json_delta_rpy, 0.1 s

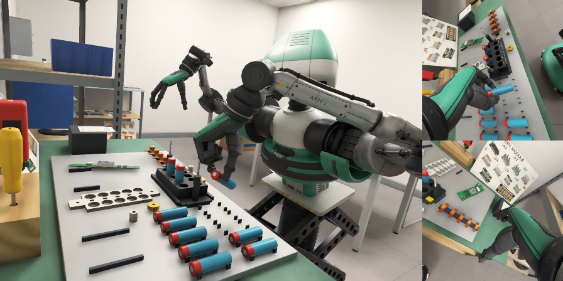R 421 -308 185, -1 0 -100, 100 0 -1, 96, tips 15 -12 123, 21 106 124, 4 106 125, -13 107 122, -28 104 102. L 502 157 113, -5 20 -98, -29 93 20, 6, tips 15 -32 124, 16 -62 125, 6 -44 64, -10 -41 57, -21 -41 52. Base. Camera 821 587 313, -54 -81 -24, -84 52 13

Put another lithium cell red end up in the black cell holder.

{"left": {"position": {"x": -1.9, "y": -11.8, "z": 7.4}, "rotation": {"roll": 2.5, "pitch": -5.8, "yaw": 2.5}, "grip": 0.00, "ring": {"ring_x": 0.4, "ring_y": -1.7, "ring_z": -0.5}}}
